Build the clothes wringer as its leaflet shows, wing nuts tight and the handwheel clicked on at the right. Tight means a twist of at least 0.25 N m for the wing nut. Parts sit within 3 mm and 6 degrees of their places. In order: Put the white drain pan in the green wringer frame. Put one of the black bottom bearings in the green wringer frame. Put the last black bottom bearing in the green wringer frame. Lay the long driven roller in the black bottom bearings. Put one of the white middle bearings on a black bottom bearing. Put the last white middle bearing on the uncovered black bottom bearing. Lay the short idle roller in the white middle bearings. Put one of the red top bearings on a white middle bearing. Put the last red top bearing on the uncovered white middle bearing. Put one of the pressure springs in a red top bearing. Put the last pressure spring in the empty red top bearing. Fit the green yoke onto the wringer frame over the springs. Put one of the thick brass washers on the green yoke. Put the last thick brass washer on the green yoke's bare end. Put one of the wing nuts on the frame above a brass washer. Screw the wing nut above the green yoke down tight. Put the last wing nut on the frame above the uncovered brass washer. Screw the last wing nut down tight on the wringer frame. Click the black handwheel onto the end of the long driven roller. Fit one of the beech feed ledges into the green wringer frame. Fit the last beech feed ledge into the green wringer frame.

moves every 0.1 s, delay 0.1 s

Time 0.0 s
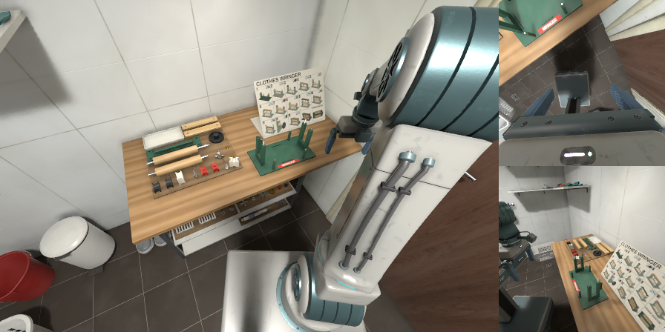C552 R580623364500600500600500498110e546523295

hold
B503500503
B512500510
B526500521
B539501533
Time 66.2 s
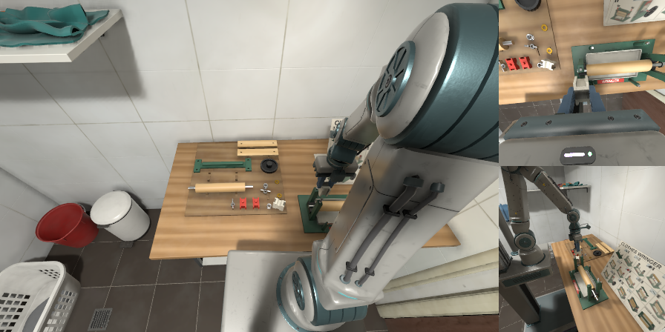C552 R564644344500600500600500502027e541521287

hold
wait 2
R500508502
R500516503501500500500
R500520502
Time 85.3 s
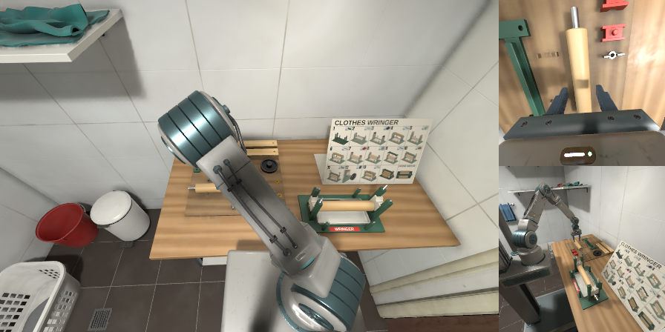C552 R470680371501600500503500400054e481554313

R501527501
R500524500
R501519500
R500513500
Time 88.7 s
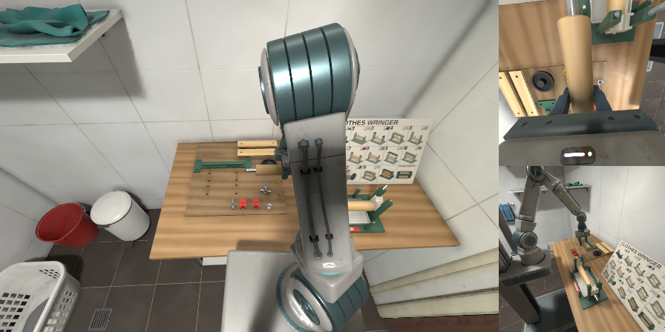C552 R537654366500600500503500400041e517531309

R553476493
R554481489
R555485486
R554491481
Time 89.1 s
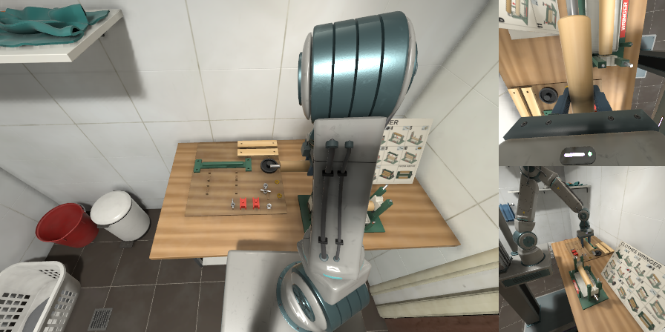C552 R558645363500600500503500400041e527527305

R553496477
R552501474499501499500
R551504473
R548505473
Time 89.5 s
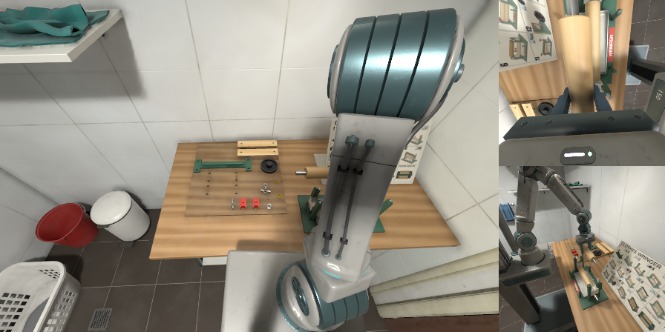C552 R579644354500600500502500400041e536526304

R543507475500500500500
R530512482
R517518490
R507518497
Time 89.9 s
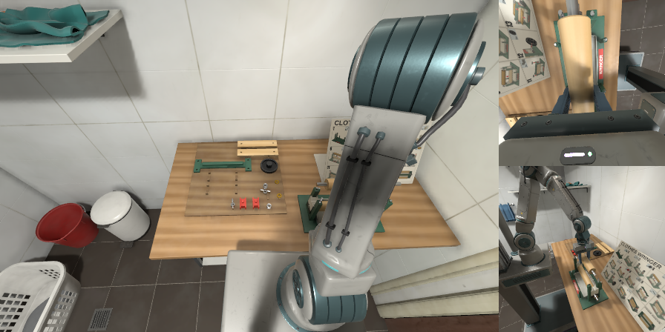C552 R594649345500600500502500400041e543527307

R502513499
R500506499
hold
hold
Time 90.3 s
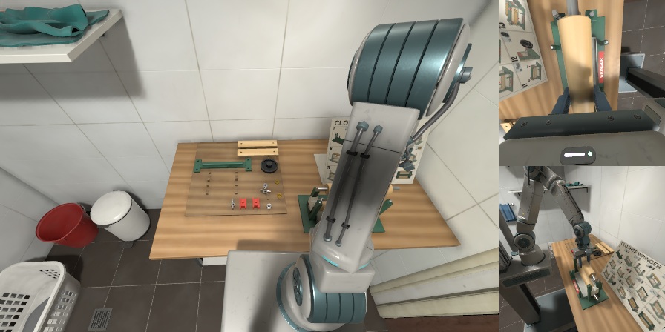C552 R595654344500600500502500400041e546529311

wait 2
R501509500
R501519500
R501527500
R500527500
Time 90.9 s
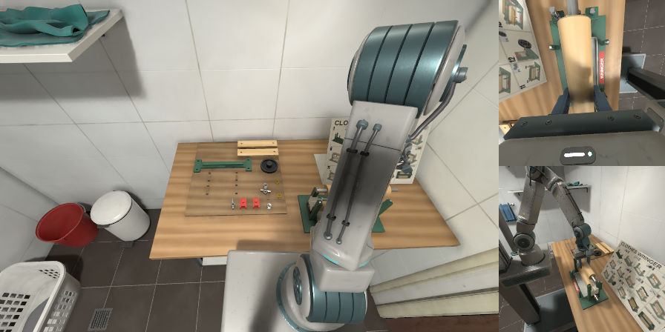C552 R595657345500600500502500400041e547531314

R500524500
R500519500
R500514500
R500511499
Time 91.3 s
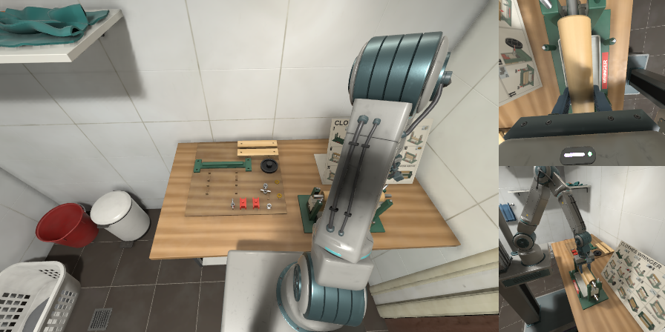C552 R595667345500600499502499400041e551536321

R500511500
R500512500
R500511500
R500508500
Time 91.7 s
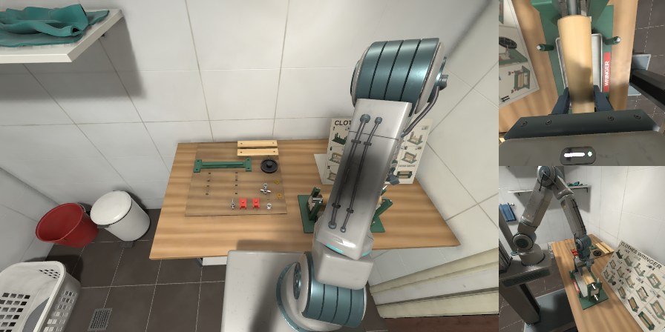C552 R595673345500600500502500400041e554538324

hold
hold
hold
hold
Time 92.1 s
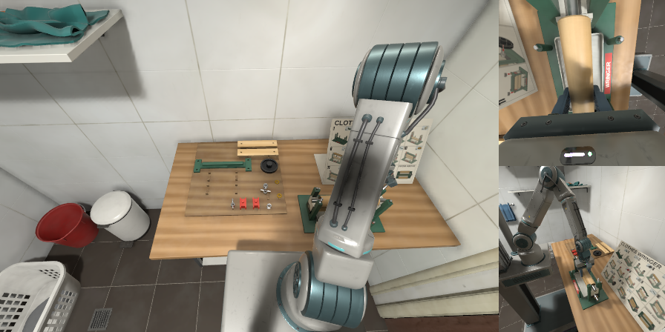C552 R595675345500600500502500400041e556540325

R500501500500501500510
R500501500500501500509
hold
hold
hold
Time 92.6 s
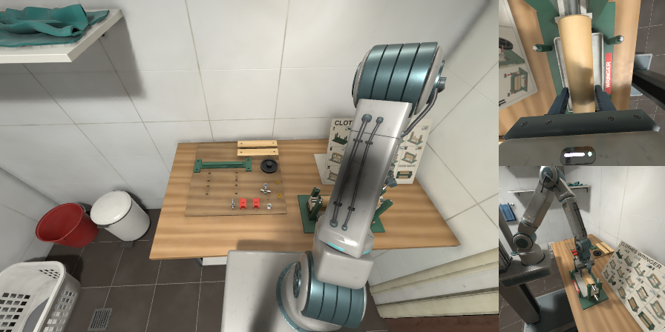C552 R595675345500600500501500400050e556540325

hold
R500489499
R500476499
R499461500
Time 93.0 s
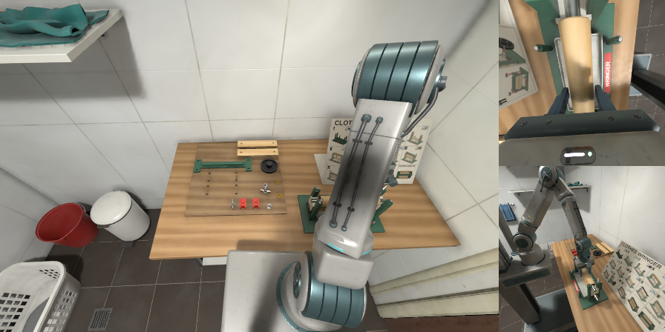C552 R595673344500600500501500400050e555539324

R499452500
R497446501500499500500
R491449501500496500500
R472466502500490500500
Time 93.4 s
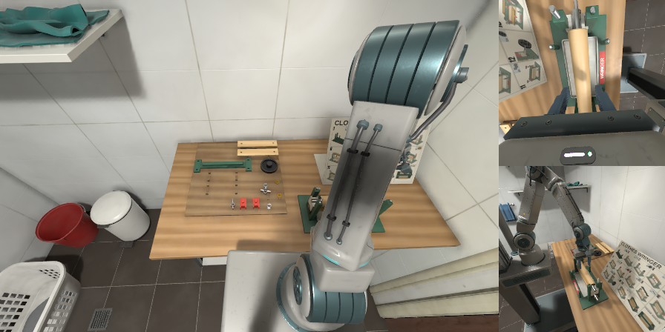C552 R594653345500600500502500400050e547530313

R454485504499484500472
R443496505499481500500
R441497505499480500500
R442497505500480500500
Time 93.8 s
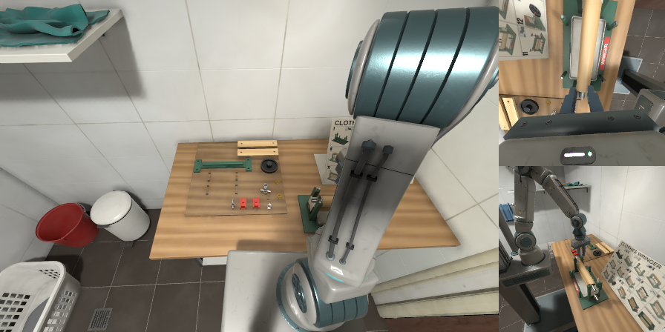C552 R577647346501600500523500403022e540524300

R442499505500480500500
R443502505500480501500
R444506505500480501500
R445511505500480501500e482503503
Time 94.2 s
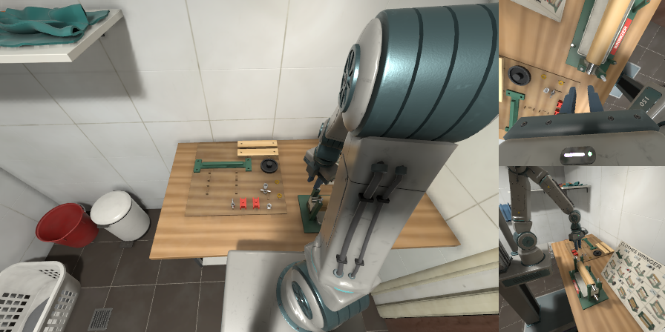C552 R554647348501600500549499413022e535522293

R446516505500480500500e479505510
R447521505500480500500e478507516
R450525504500480501500e478509520
R451528504500480501500
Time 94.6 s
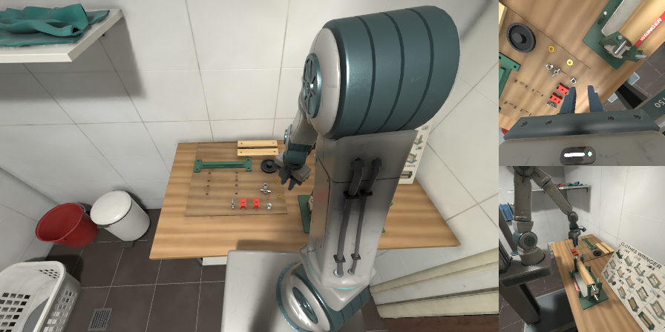C552 R532654350501600500571499430022e527524297

R451530504500480501500
R450531505500480501500
R452531505500480501500
R454530504501481500500
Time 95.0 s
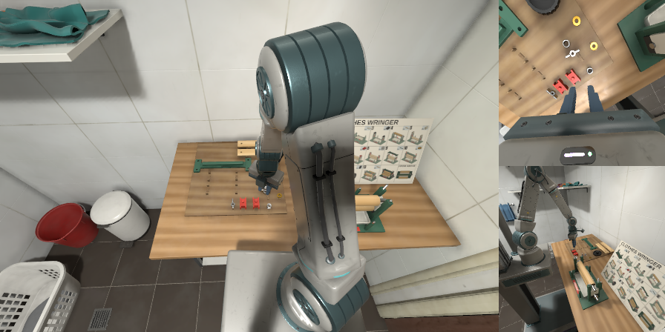C552 R513666352500600500588500452022e517530306

R458527503501483500500
R465523503500486501500
R474520503500489501500
R486516502
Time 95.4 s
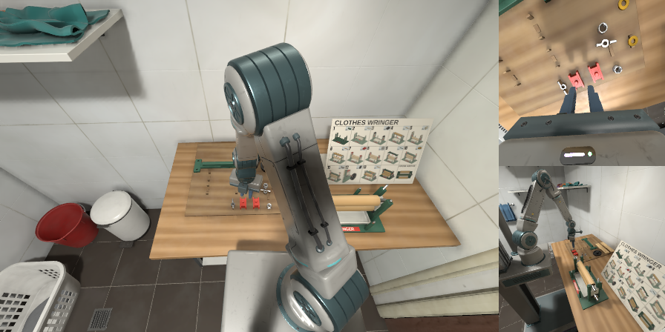C552 R497676353500600500596500473022e507537315

R493512500
R499507500500500500500
hold
hold
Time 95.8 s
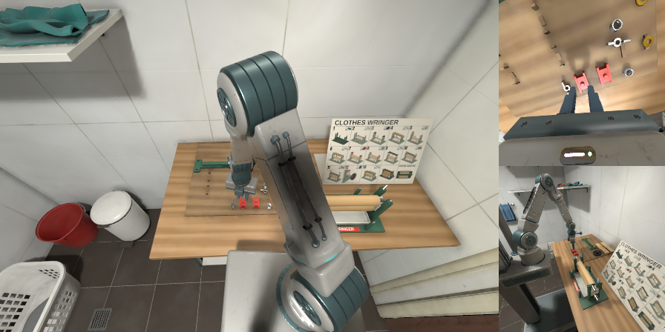C552 R494681353500600500597500476022e504541318

hold
hold
R501506500
R501513499500499500500
R501518499
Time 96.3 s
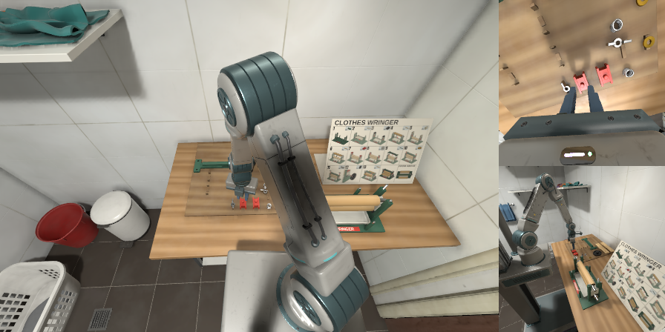C552 R495682354500600500597500476022e504542319

R500518500
R500514500
R500510500
hold
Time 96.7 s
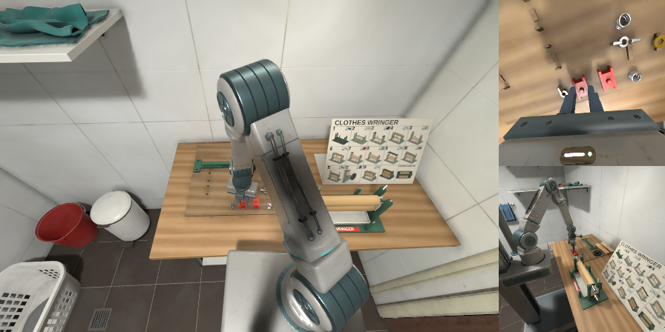C552 R495688353500600500597500477022e502546324

hold
hold
R500500500500500501478
hold
R500500500500500500500
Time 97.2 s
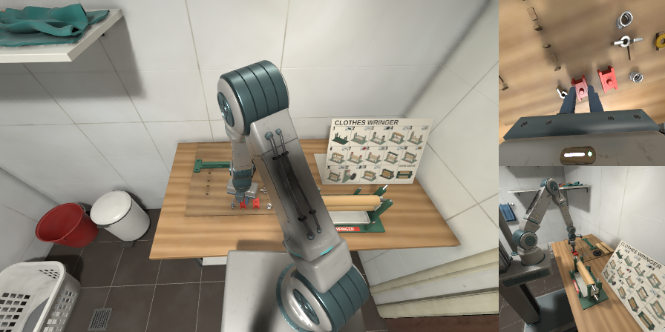C552 R495689353500600500597500477014e503547325

R500500500
hold
hold
R501489500
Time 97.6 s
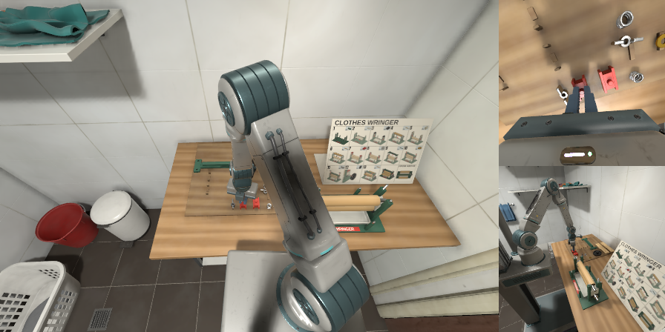C552 R495689353500600500597500477009e503547325

R502476500
R510463499
R520457497
R531455496
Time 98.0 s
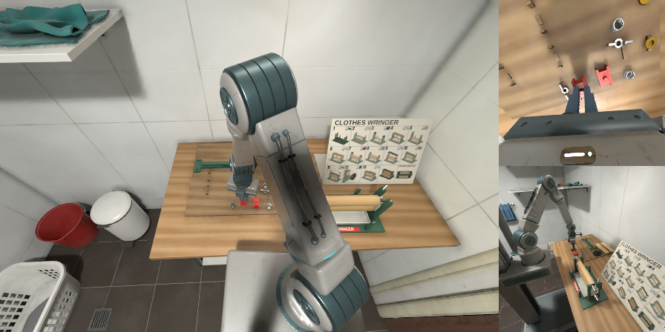C552 R496681353500600500597500477009e505541319

R538455494
R541457494
R542457495
R543460495
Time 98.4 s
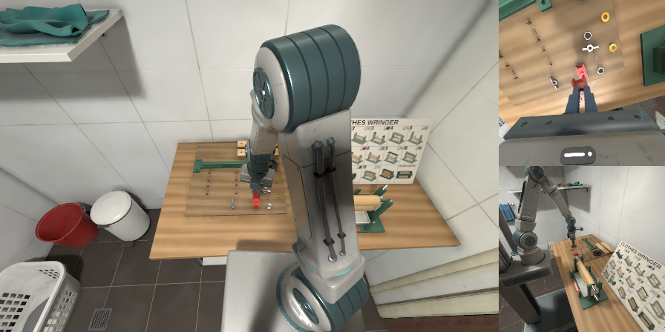C552 R510663351499600500597501477009e518529306

R546462494
R549468493500501499500
R553473493
R556481493
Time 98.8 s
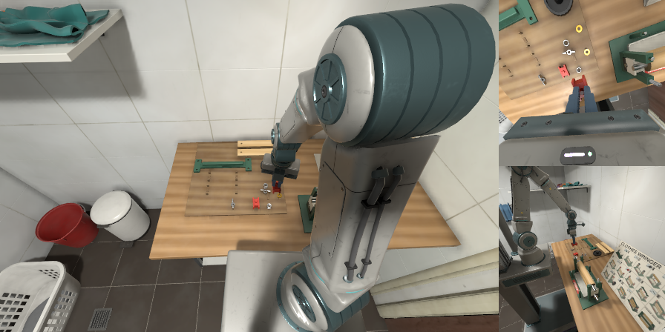C552 R528648349499600500597501477009e531522292

R557487493
R556493493
R552496494
R543501495
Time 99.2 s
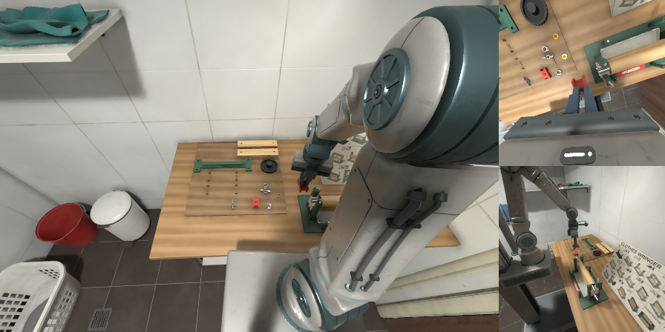C552 R550642346500600500597501476009e538520285

R533505496
R519509498500501500500
R508510500
R501507500
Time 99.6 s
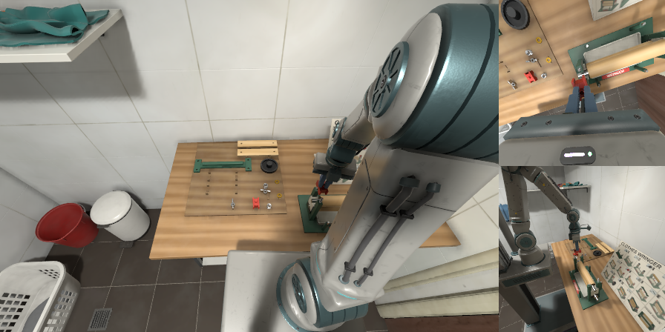C552 R564644344499600500597501476009e540521288

hold
hold
R500500500
hold
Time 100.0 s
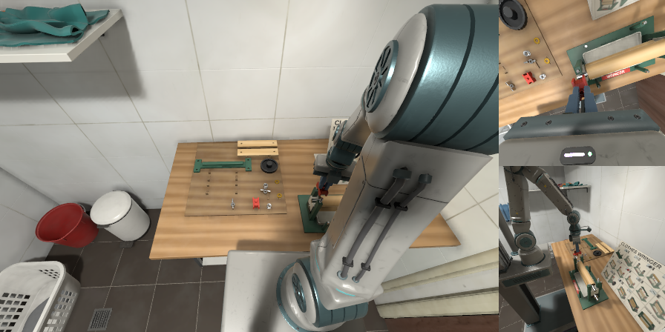C552 R564645344500600500597501476009e540521290

hold
hold
R500509500
R500518500
R500522500
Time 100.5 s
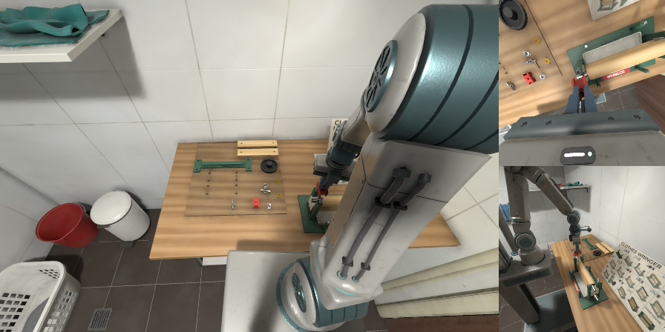C552 R564646344499600500597501475009e540521291

R500519500
R500514500
R500511501
R500510500
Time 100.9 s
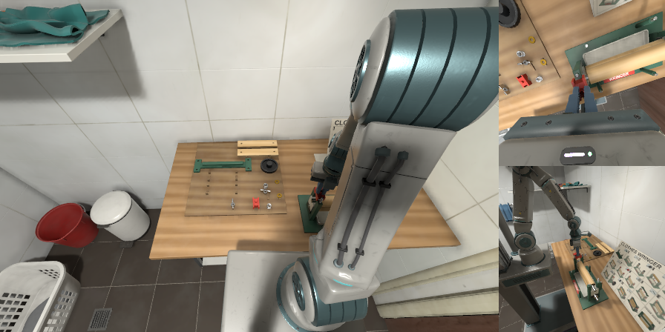C552 R564654344499600500597501475009e540524299

R500511500
R500512500
R500512500
R500511500
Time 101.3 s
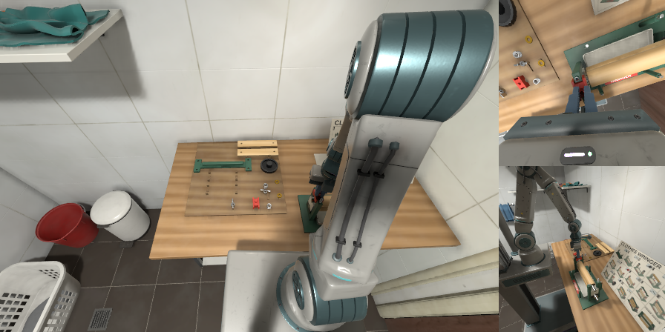C552 R564659344499600500597501475009e540525303

R500511500
R500510500
R500508500
R500505500
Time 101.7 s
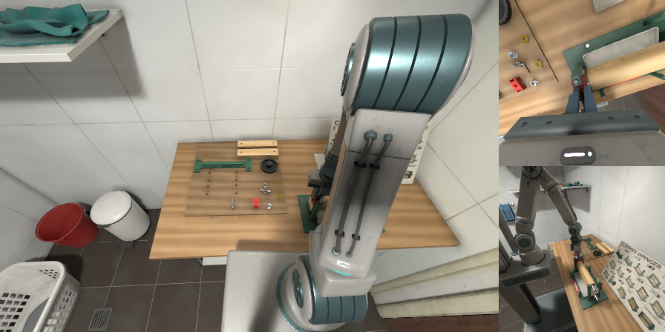C552 R564663344499600500597501475009e541527308

hold
hold
R500501500499500500510
hold
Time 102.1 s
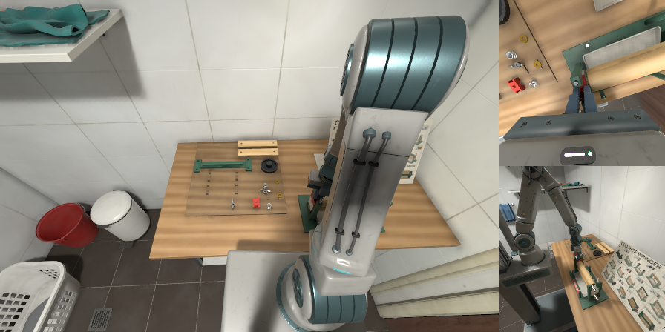C552 R564664344499600500597501475009e541528309

hold
hold
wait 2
R500489500
R499476500
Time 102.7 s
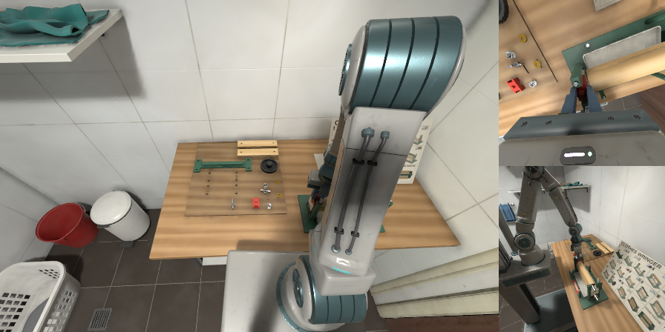C552 R564664344499600499597500475019e541528309

R497460501
R491455501500500500503
R473469505
R454491508
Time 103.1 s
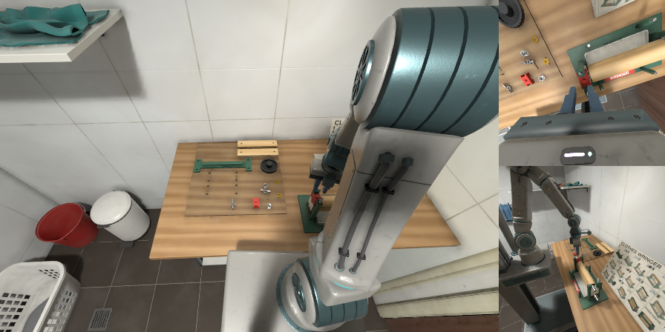C552 R561649345499600500597500476022e539523296

R443510510
R442519510e476506517
R445525509501499500500e472510524
R447529509
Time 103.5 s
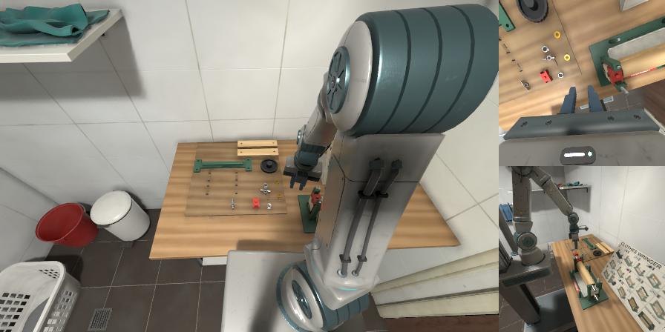C552 R540653348500600499597500476022e533523296

R449531509
R450532509
R452532508
R457532507
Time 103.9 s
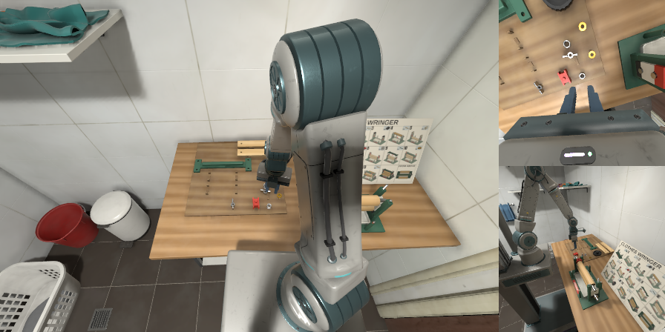C552 R520665352501600500597499476022e520529307

R469531505
R482530504
R492523502
R498516501
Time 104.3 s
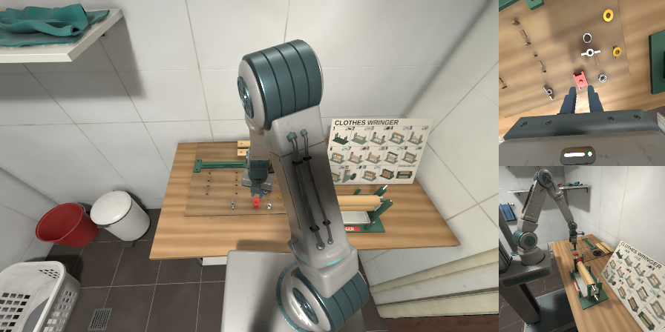C552 R509678354501600500597500476022e511537317

R500507500
R501503500
hold
hold
hold
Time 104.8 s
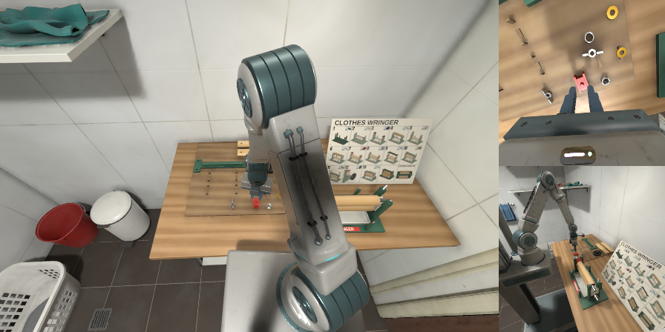C552 R508681354500600500597500476022e511540321

R500506499499499500500
R500513498
R500518499
R500518500
R500514500
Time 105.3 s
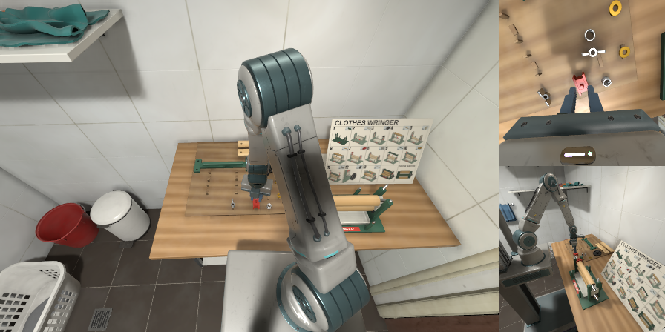C552 R508685353500600499597500477022e510543324

R501510500
hold
hold
hold
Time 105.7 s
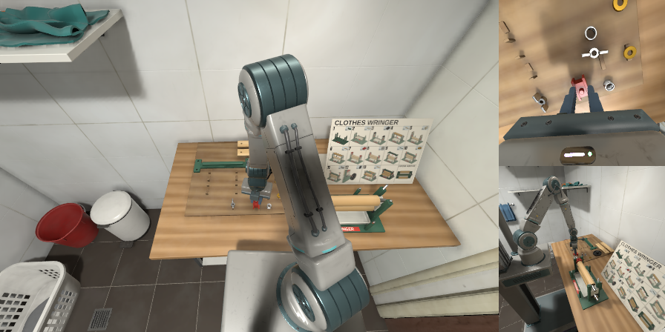C552 R508689353500600499597500477022e510546328

R500500500500500500478
hold
hold
hold
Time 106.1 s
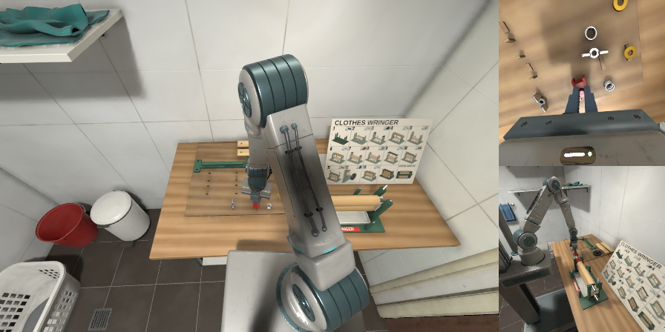C552 R508689353500600499597500477009e510546328

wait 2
R502489500
R505477500
R516465499
R528460497
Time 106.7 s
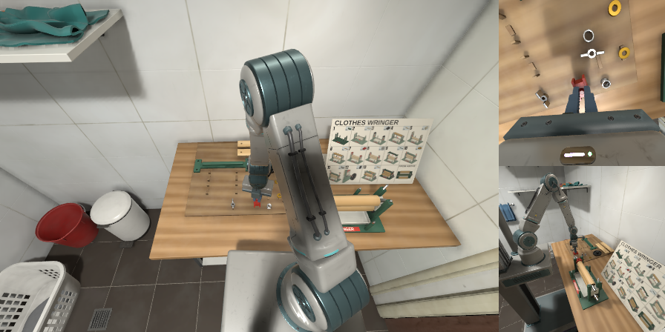C552 R510683354500600500597500477009e511543325

R536456497
R538454497
R538454497500500500500
R539455497
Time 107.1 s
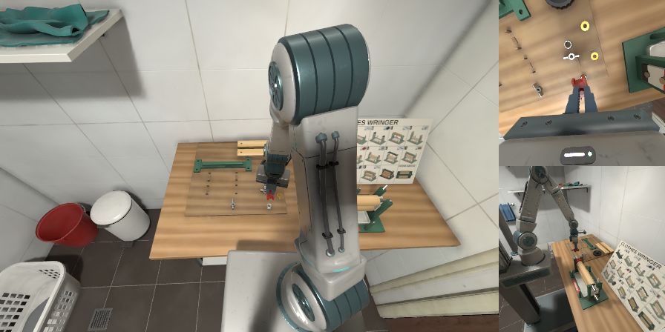C552 R523666353500600500597500477009e521531312

R541457497
R543459497
R548465497
R552472496
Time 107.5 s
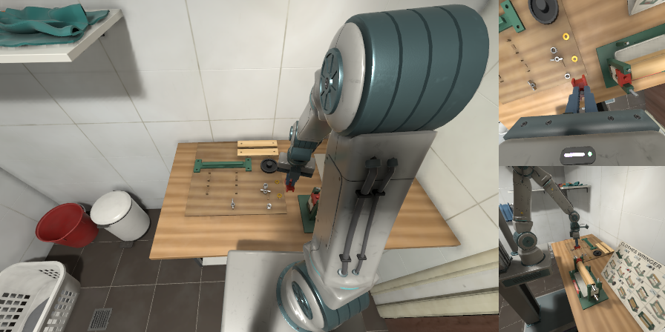C552 R540649351499600500597501477009e531523296

R556481496
R558488496500501499500
R559494496
R559498496
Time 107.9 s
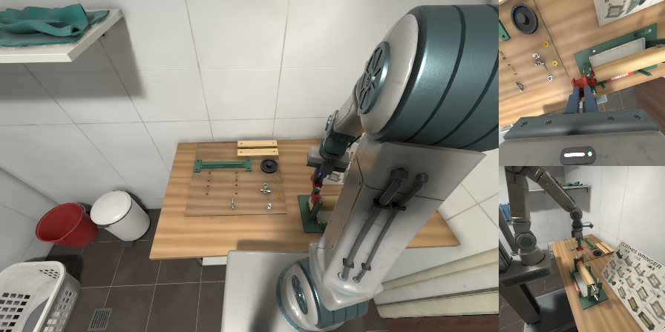C552 R562642349499600500597501477009e539521290

R559500496
R560501496
R560500496e514508523
R560500496
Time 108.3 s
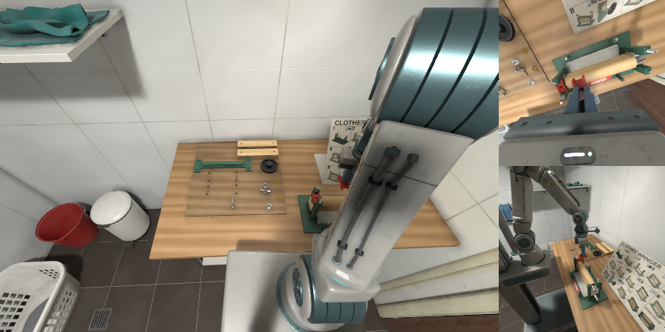C552 R586641348499600500597501476009e544523296

R559500496
R559500495
R557500495
R553501496
